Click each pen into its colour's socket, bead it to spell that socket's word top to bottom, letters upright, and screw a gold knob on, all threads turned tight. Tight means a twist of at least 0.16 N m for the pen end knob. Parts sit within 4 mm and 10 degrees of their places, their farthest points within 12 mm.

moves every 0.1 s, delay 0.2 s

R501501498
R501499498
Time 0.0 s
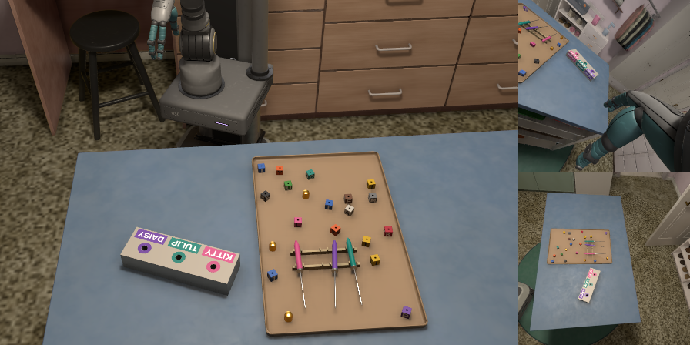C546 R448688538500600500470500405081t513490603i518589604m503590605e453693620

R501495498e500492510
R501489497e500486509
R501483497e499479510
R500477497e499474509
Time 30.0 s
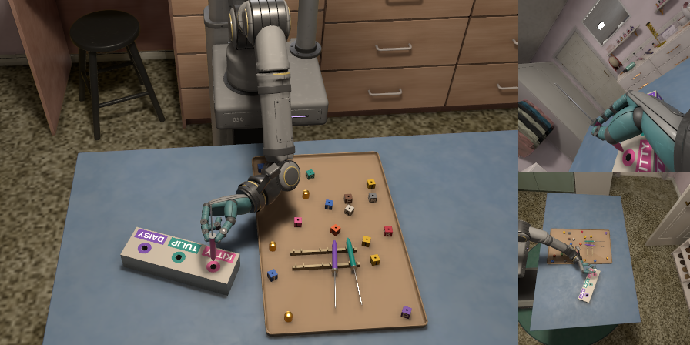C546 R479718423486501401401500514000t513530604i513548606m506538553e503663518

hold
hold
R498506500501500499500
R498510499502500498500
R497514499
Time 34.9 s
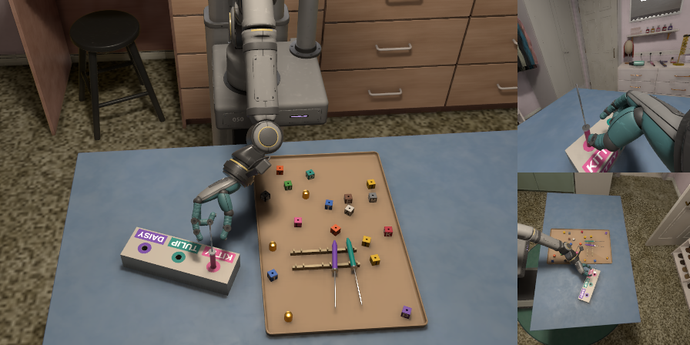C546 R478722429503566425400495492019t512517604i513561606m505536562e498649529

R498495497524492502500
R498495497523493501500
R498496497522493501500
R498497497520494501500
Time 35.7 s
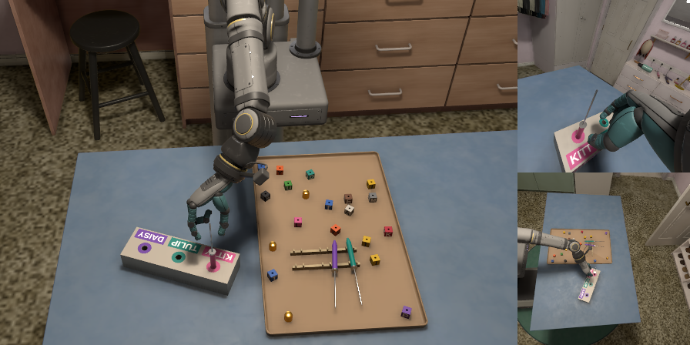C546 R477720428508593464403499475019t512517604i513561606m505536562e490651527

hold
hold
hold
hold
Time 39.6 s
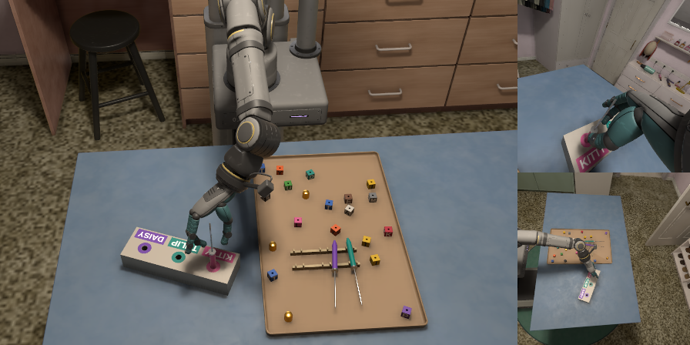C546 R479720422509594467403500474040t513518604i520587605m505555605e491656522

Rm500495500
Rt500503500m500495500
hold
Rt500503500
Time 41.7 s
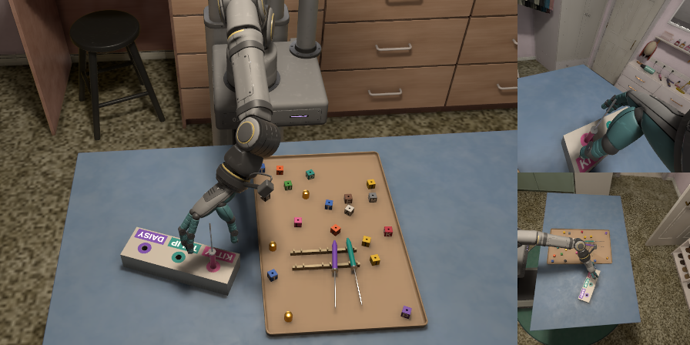C546 R479720422509594467403500474071t513499605i520582606m505583605e491656522

Rt500504500i500496500m500495500
Rt500504500i500496500m500495500
Rt500504500i500496500m500495500
Rt500504500i500496500m500495500
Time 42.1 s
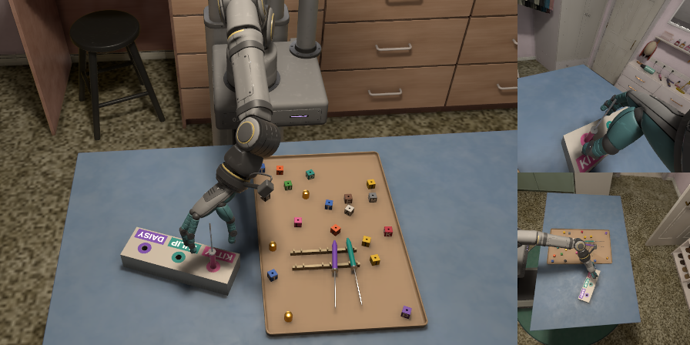C546 R479720422509594467403500474060t513504605i520577606m505577605e491656522

Rt500504500i500496500m500495500
Rt500504500i500496500m500495500
Rt500504500i500496500m500495500
Rt500504500i500496500m500495500
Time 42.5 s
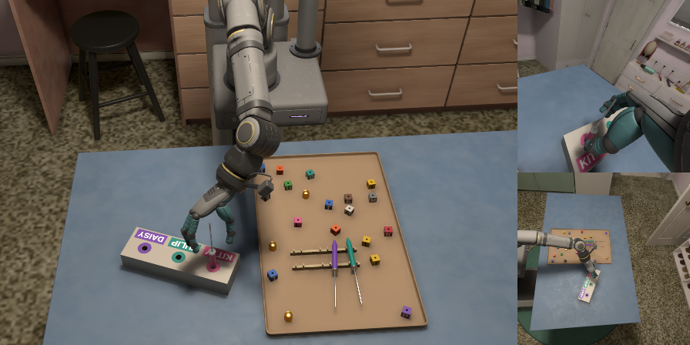C546 R479720422509594467403500474050t513509605i520572606m505571605e491656522

Rt500504500i500496500m500495500
Rt500504500i500495500m500495500
Rt500504500i500495500m500495500
Rt500504500i500495500m500495500
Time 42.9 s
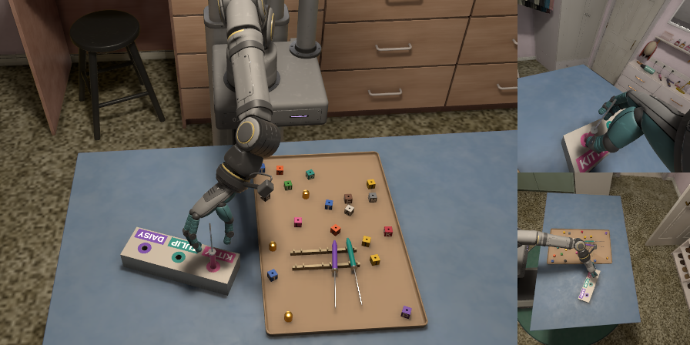C546 R479720422509594467403500474040t513513605i520567606m505565605e491656522

Rt500504500i500495500m500495500
Rt500504500i500494500m500495500
Rt500504500i500494500m500495500
Rt500505500i500494500m500495500
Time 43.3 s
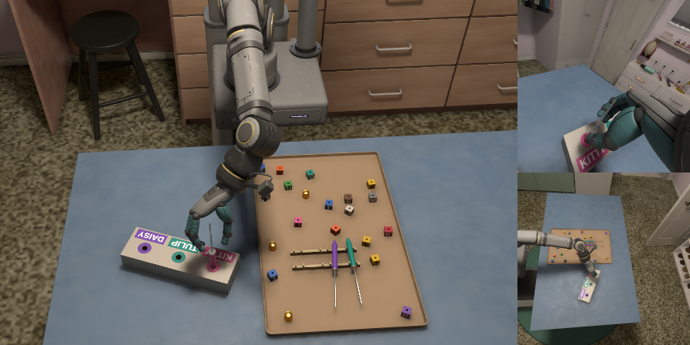C546 R479720422509594467403500474028t513519605i520559606m505558605e491656522

Rt500505500i500494500m500495500
Rt500505500i500494500m500495500
Rt500505500i500494500m500494500
Rt500505500i500495500
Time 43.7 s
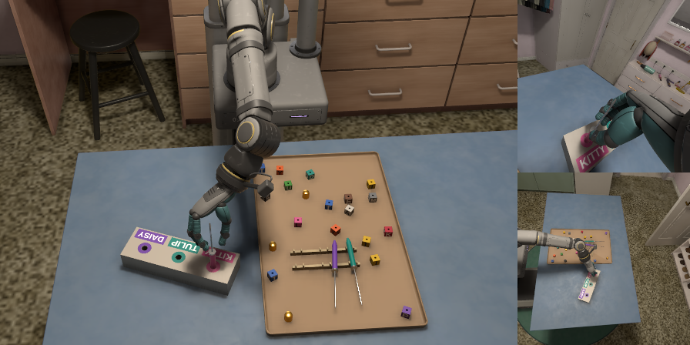C546 R479720422509594467403500474017t513523605i520553606m505552606e491656522

Rt500505500
Rt500503499i500498499m500498499
Rt500506498i500497498m500497498
Rt500502500i501500500m501500500
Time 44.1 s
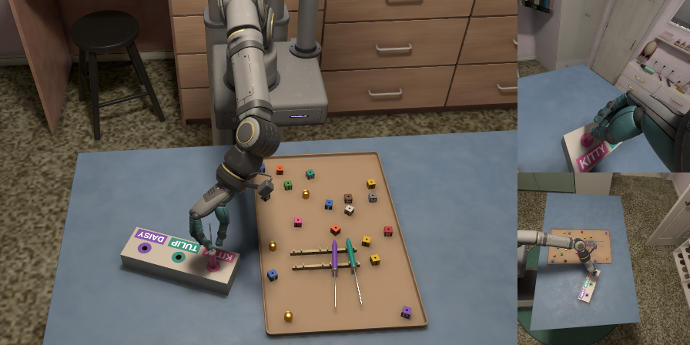C546 R479720422509594467403500474006t513529605i520547606m505547606e491656522

Rm500501501
hold
hold
hold
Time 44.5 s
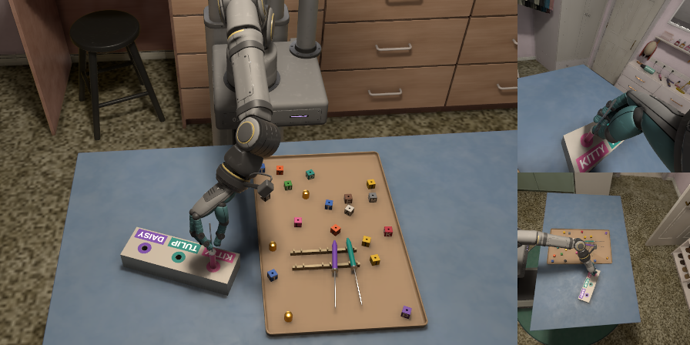C546 R479720422509594467403500474003t513531605i521547605m505547606e491656522

R500506500i499500500
R500511500
R499514500
R499514500
R499513500
R500514500
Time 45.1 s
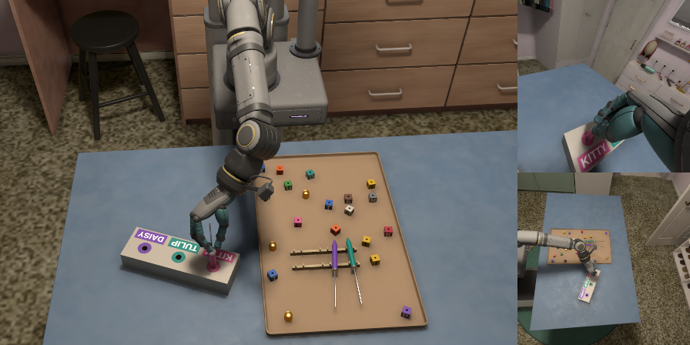C546 R479722422509594467403500474003t513531605i520547605m505547606e491657521

R500516500
R501518500m501504503
R501518500
Rm501506504
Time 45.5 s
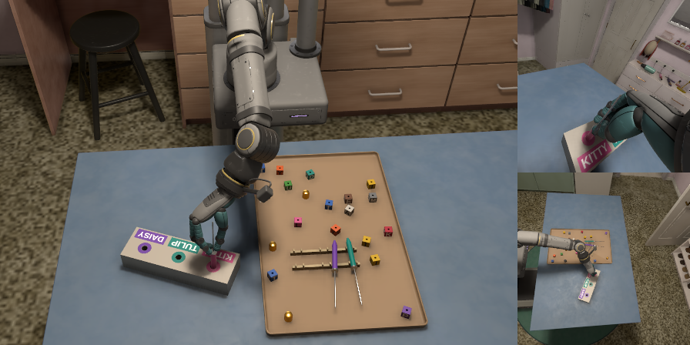C546 R478723422508594466403499474002t513531605i520547605m505543602e491658521

Rt498501500m500507505
hold
Rm500508505
Rt497500500
R501513499m500509506
R501508499
R501503499m500510507
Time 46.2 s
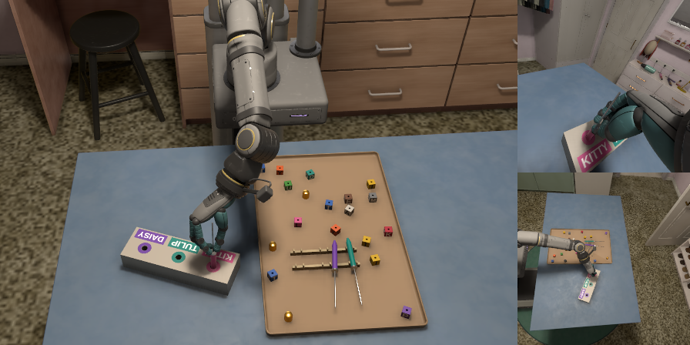C546 R479724423508594466403499474001t514532605i520547605m505544602e491658521

R501498498t496499500
R501496498t498493500i500506500m500519507
Rt501488500i501512500m500525504
Rt502488500i500513500m500524501
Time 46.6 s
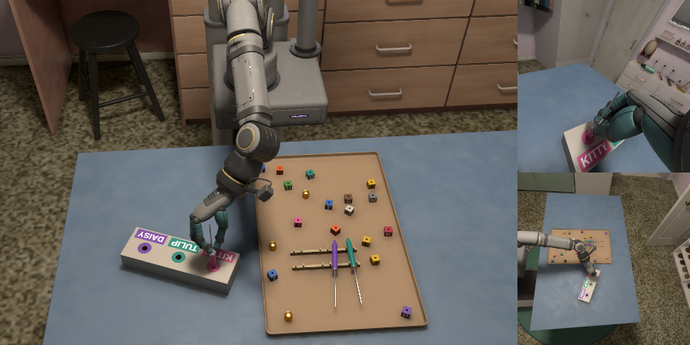C546 R479723423508594467403500474003t511531605i520548606m505547605e491657521

Ri500508500m500503497
Rm500493497
hold
Rm500495499
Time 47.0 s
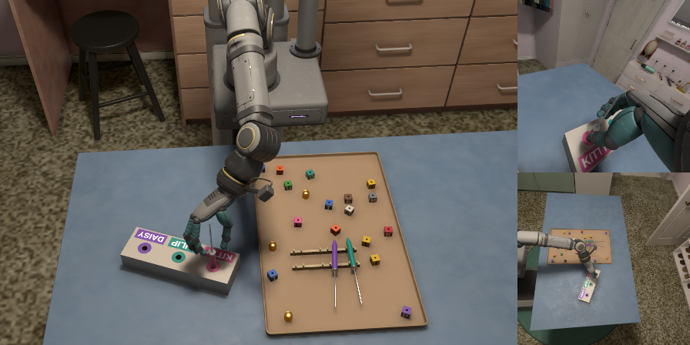C546 R479722422509594467403500474032t513519605i520560606m505568607e490657521

hold
R499500502
R498497506
R497494510
R497493512
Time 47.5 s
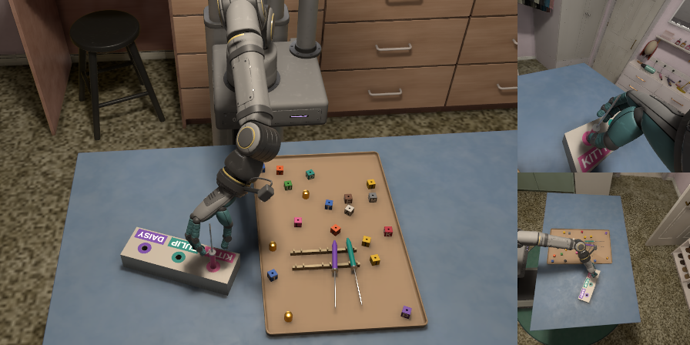C546 R479722422509594467403500474030t513518605i520560606m505561606e490657521

R497492513
R497493512
R497494510
hold
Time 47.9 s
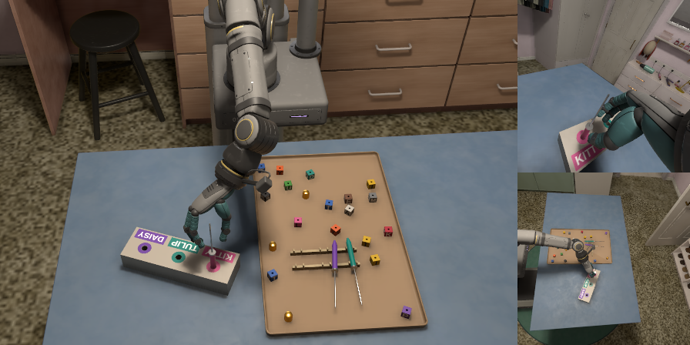C546 R478720425509594467403500474030t513518605i520560606m505561606e490654524

hold
hold
hold
hold
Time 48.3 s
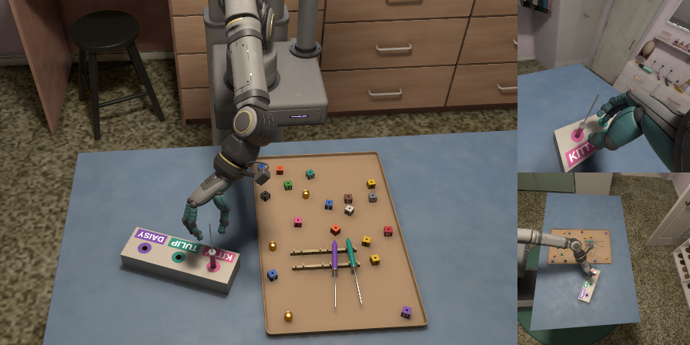C546 R477718428509594467403500474030t513518605i520560606m505561606e490652526

Rt500497501i500504501m500497498
Rt500488501i498514501m499485489
Rt500479500i496523500m499478474
Rt500476498i495523498m500481467
Rt501482498i495514497m501492474
Rt500490498m501498484
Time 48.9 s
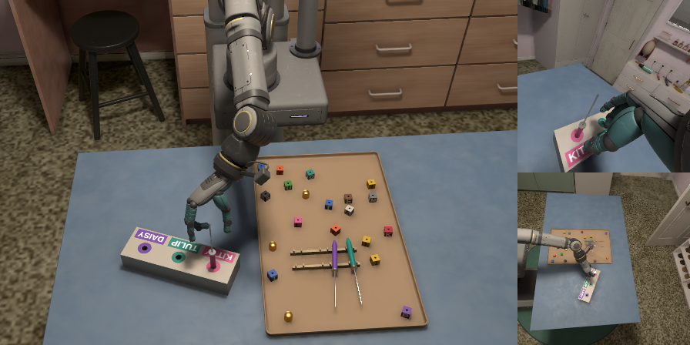C546 R477718428509594467403500474045t512503606i517580607m504541586e490652526

Rt500496499m501499492
Rm500500495
R500500502t500507501i499497501
R500496509t500512501i499492501
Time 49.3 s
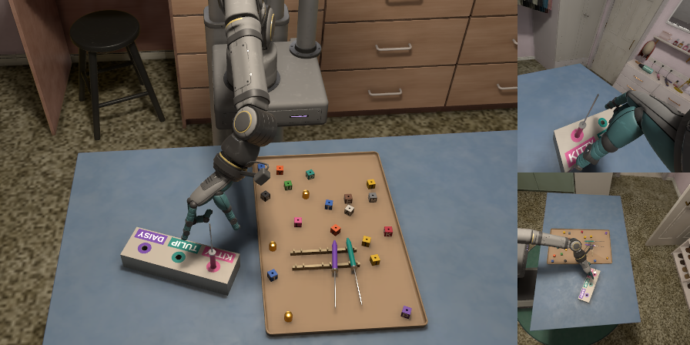C546 R477718428509594467403500474060t513490603i513588604m505536564e490652526

R501492519499501500500t500512501i500488501
R507493533496503500500t500512500i500488500
R515497547494506500500t500512500i500489500
R524505557491508499500t500512500i500488500
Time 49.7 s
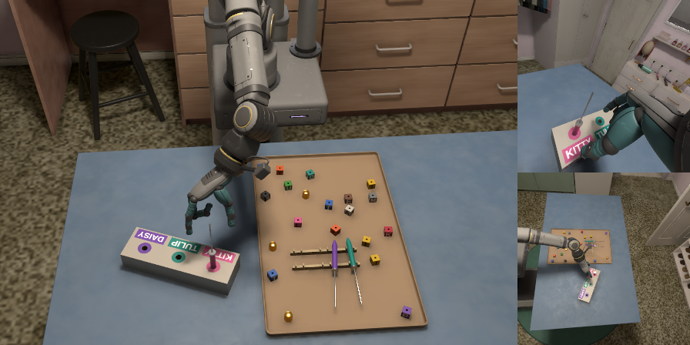C546 R478717431508594466403500475043t513502605i513578605m505537562e490650528

R530511562490510499500t500512500i500488500
R533516564489511499500t500510500i500489500
R534519564489512500500t500501500i500497500
R535520564489512500500t500498500i500498500
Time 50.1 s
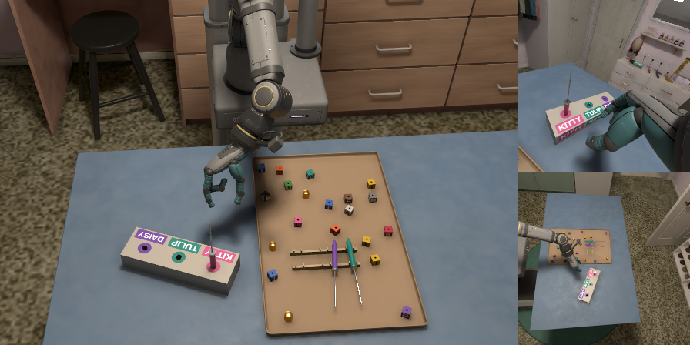C546 R485717448506590457401498483022t513516605i513563605m505537562e494641541

R535520564489512500500t500503500i500497500
R535519564489511499500t500504499i500495499
R535520564489511499500t500502500i500498500
R535520564489511499500t500502500i500497500
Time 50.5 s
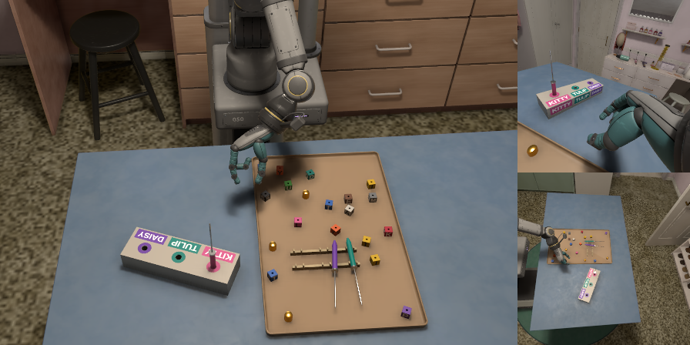C546 R495723468500584446400497496017t513518605i513559606m505537562e498637551

R535521563489512499500t500506499i500494499m500500499
R533522559489511500500t500501500i499500500m500500501
R530524554491510500500i500502500m500500501
R523526541493508500500
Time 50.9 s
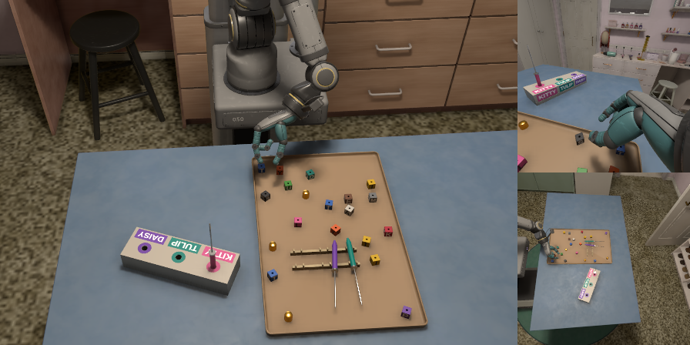C546 R506728488494576436400499509010t513523604i513554605m505537562e502636555

R516525528
R508519515498503500500
hold
hold
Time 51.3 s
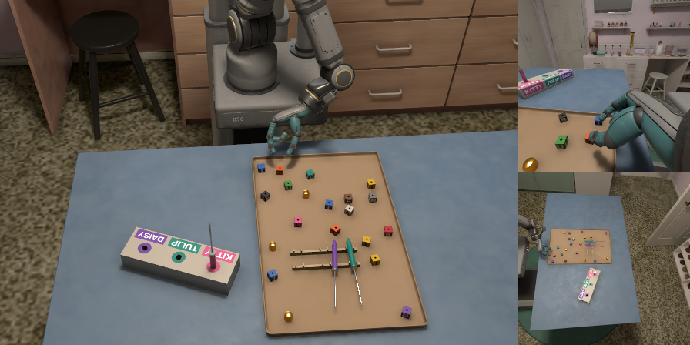C546 R513735501488571431401500517013t513521604i513557605m505537563e508638550

hold
R500502499
hold
R499504496
R498507491
R497511487500501500500
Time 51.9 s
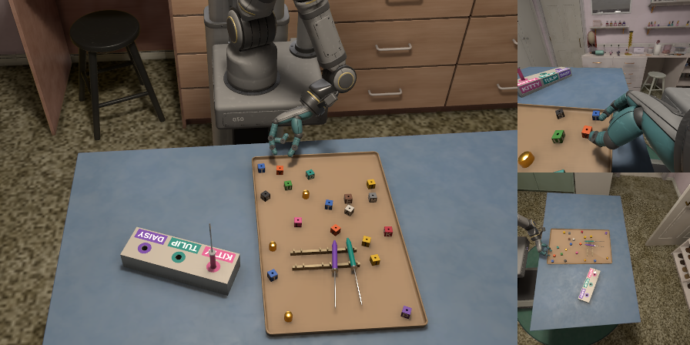C546 R513737502487571431402500517013t513521604i513557605m505537563e510640548

R497515484
R497518485
R497519489
R498516493
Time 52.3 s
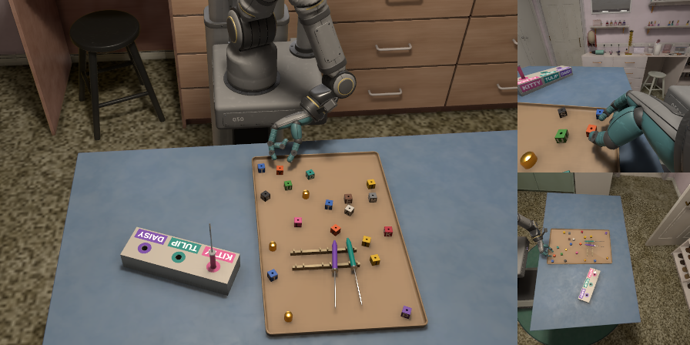C546 R513739499487571431402499518013t513521604i513557605m505537563e511641544

hold
hold
hold
hold
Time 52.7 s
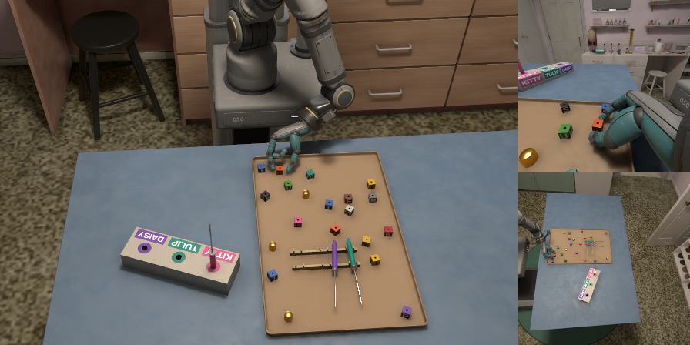C546 R512744496487571431402499518013t513521604i513557605m505537563e512645539

Rt500503500i500498500
Rt500505500i500496500
Rt500505500i500496500
Rt500505500i500496500
Rt500504500i500496500
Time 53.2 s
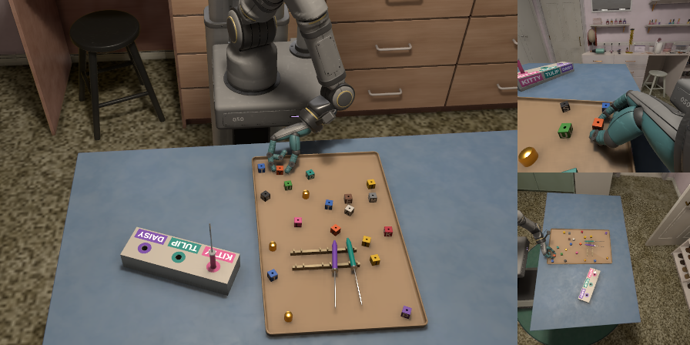C546 R512744496487571431402499518009t513524605i513555605m505537563e512645539

Ri500497500
Rt500504499i500495499m500500499
Rt500509497i501491497m500500497
Rt501513495i502487495
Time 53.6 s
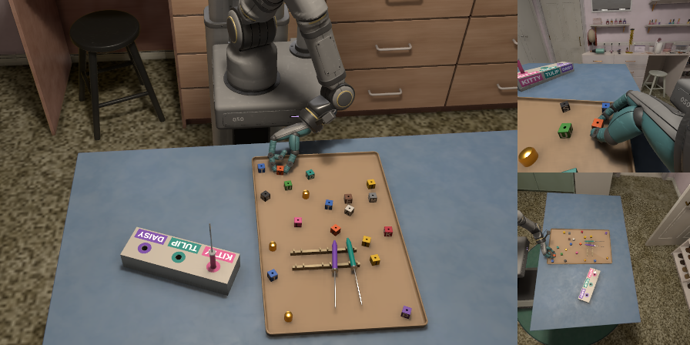C546 R512744496487571431402499518005t513527605i513552606m505537563e512645539

Rm500500497
R500500500t501514495i502487495m500500497
R499492498
R498482495m500500497
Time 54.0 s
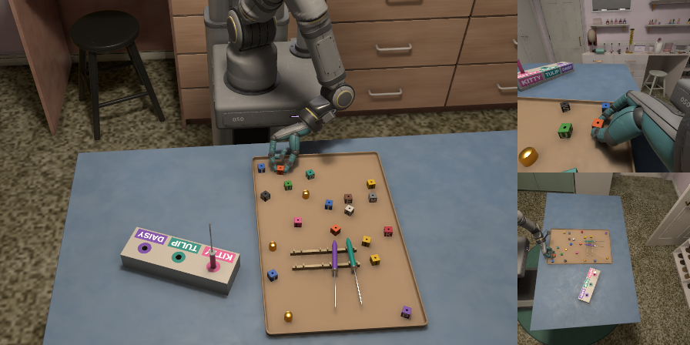C546 R512744496487571431402499518004t513528604i513551605m505537559e512645539

R493469486500501500500
R488461476
R481459463500502500500m500500498
R476462453
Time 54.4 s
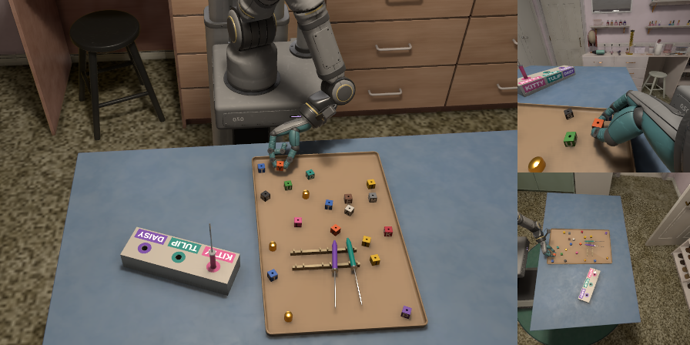C546 R511738494487571431402499518004t513528604i513551605m505537556e510642543

R473466446499502500500
R471468442499502500500m500500498
R471468441499502500500
R471469441500502500500
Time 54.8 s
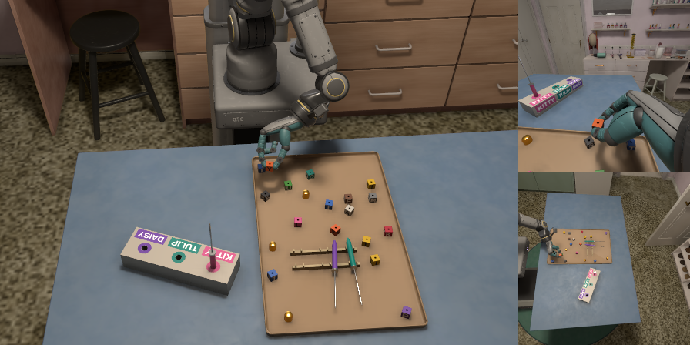C546 R504724477485571431402500521004t513528604i513551605m505537554e503638548

R471469441500502500500
R471470441499502500500
R471470441499502501500
R470470441499503501500
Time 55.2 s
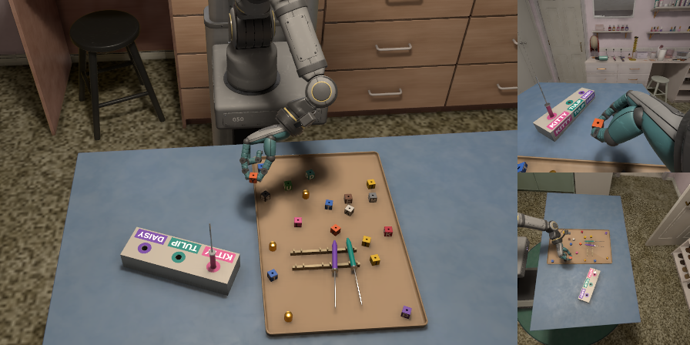C546 R496716461484571432403500523004t513528604i513551605m505537553e501639545

R471470441
R471470442499502500500
R472474444499502500500
R474479447
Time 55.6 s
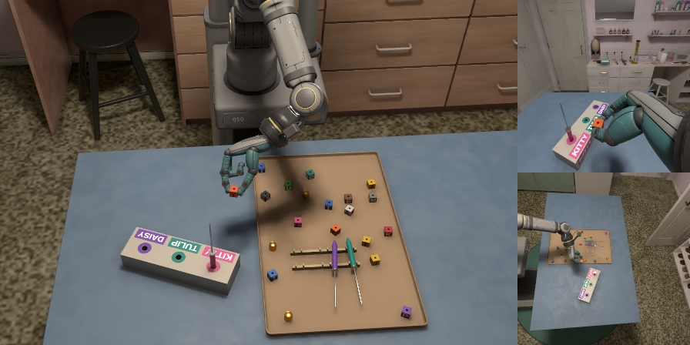C546 R486704439481571432403500526004t513528604i513551605m505537553e499645535

R479491458500502500500
R485501470
R491506483
hold
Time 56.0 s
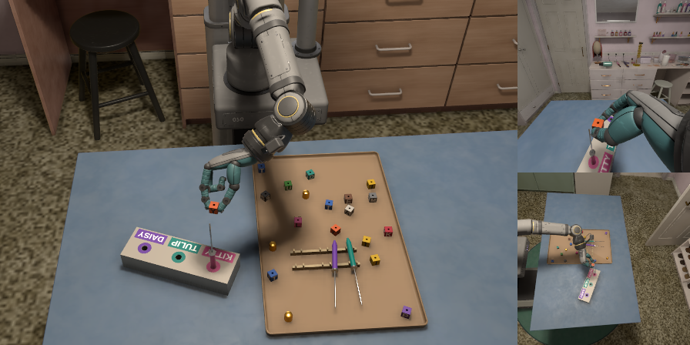C546 R479699425480571433404500528004t513528604i513551605m505537553e498653525

hold
R500502499
hold
hold
R500502500499501500500
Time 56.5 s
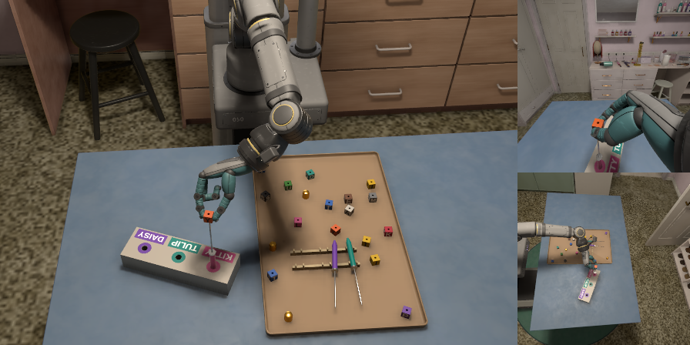C546 R479700423480571432404500528004t513528604i513551605m505537553e497654524

R500503500500502500500
R500504500500504500500
R500504499500504500500
R500504499500505500500
R500504499500504500500
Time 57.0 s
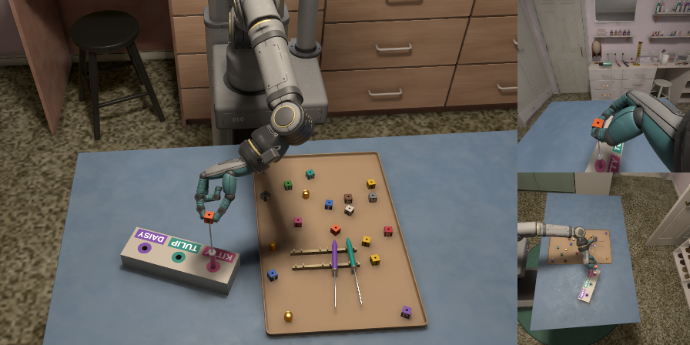C546 R479701423479571433405500530004t513528604i513551605m505537553e498655523

R500504500500504500500
R500505500500504500500
R500508500
R500514500
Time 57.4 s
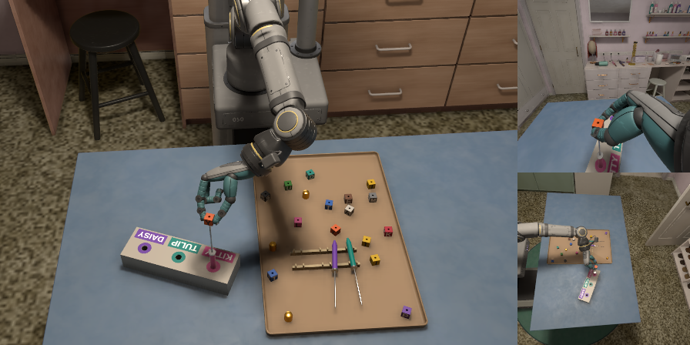C546 R479702422476571434406500534004t513528604i513551605m505537553e499657521

R500522500
R500530500
R499539500
R499545500
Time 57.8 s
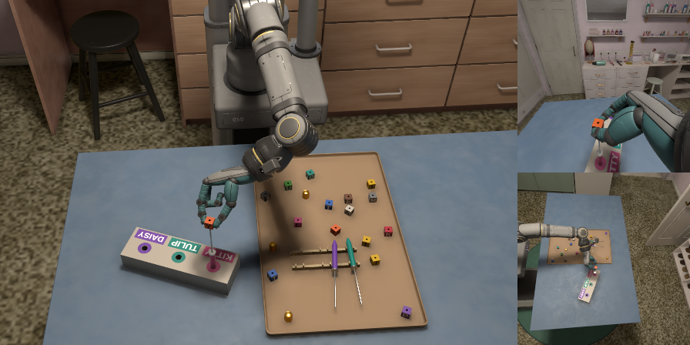C546 R479705422474571434407500537004t513528604i513551605m505537553e499659520

R499544500
R499538500
R500525500
hold
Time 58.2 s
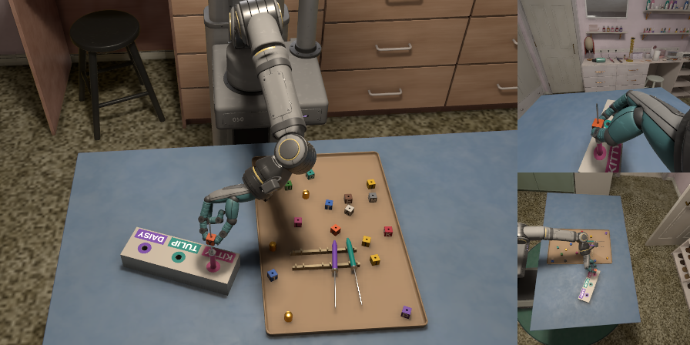C546 R479719422474571434407500537004t513528604i513551605m505537553e500664516

hold
hold
R499502500
hold
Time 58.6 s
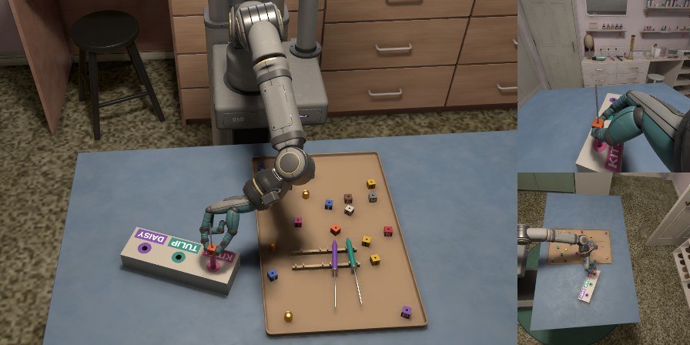C546 R479723422474571434407500537004t513528604i513551605m505537553e500665516

hold
Rt502511497i502491497
Rt500504499i500497499
Rt500499500i500501500
hold
Rt500498500i500501500
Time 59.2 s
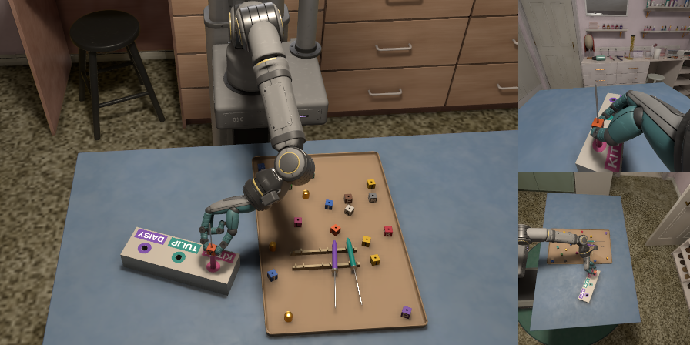C546 R479724422474571434407500537005t513527604i513552605m505537553e500665516

Rt500498500i500502500
Rt500496500i500504500
Ri500503500m500500501
Ri500502500m500499505
Rt500498500i500501500m500499506
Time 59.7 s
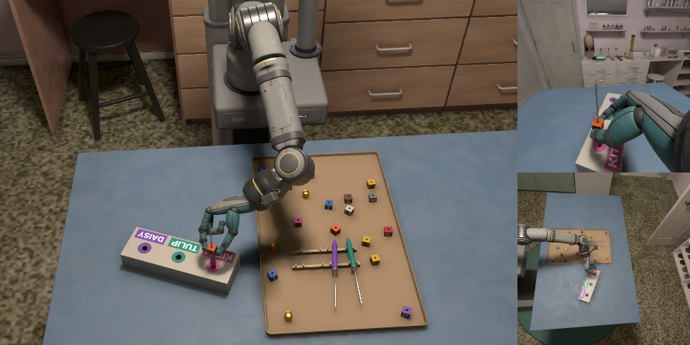C546 R479724422474571434407500537009t513524604i513555605m505537553e500665516

Ri500501500m500499506
Rm500500504
Rm500501503
Rm500500502
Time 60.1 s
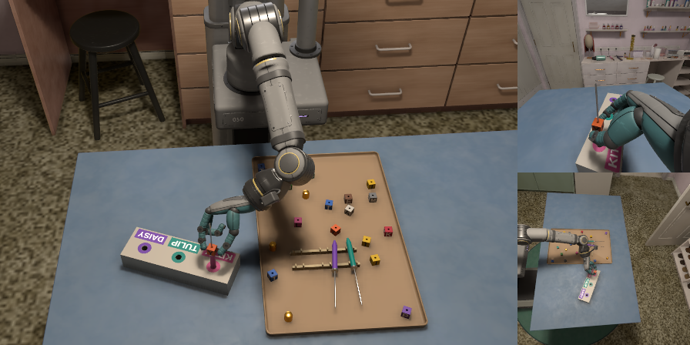C546 R479724422474571434407500537013t513521604i513557605m505536560e500665516

Rm500501501
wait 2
R503496509m500500501
R506490518
R509478531
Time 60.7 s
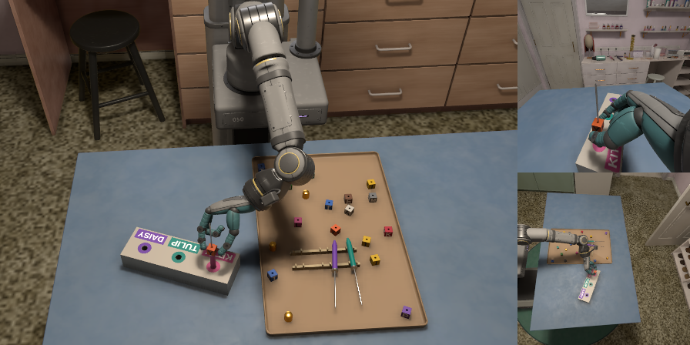C546 R479724422474571434407500537014t513521604i513557605m505537562e500665516

R510468541
R509458549
R507453552
R506451552
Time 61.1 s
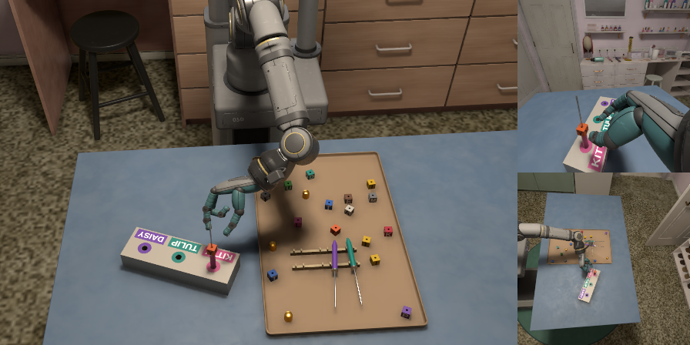C546 R481717432474571434407500537013t513521604i513557605m505537562e500657522

R505454548
R503461540
R502470531
R501482519
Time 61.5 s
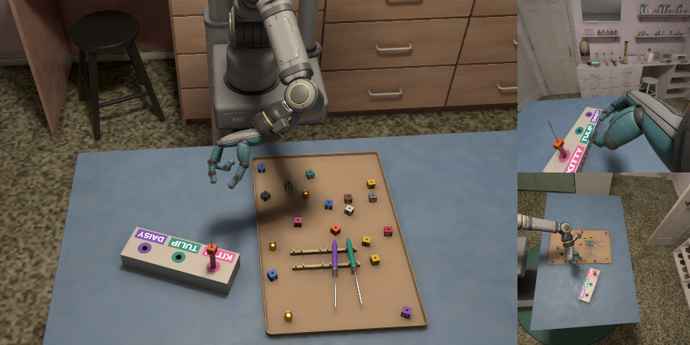C546 R483701448474570434407500536013t513521604i513557605m505537562e499643537

hold
hold
hold
hold
